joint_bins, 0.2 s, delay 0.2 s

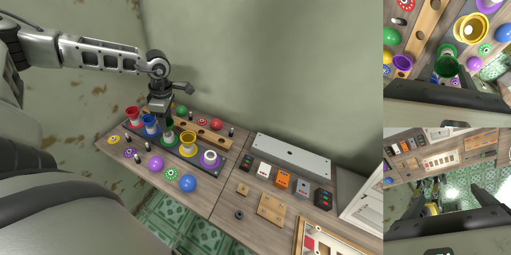R joints 13 124 20 121 -43 98 -143, 265 -305 1211, 0 0 -100, 0 -100 0, 110. L joints 110 70 -124 111 -89 73 153, 390 335 933, 0 0 -100, -91 -41 0, 55. Torso joints 440. Base. Head 33 46. Camera 108 44 1315, 58 38 -72, 55 -84 0

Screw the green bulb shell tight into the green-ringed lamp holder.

127 128 128 128 128 128 128 255 126 128 127 127 127 126 127 118 128 128 128 128 128 128
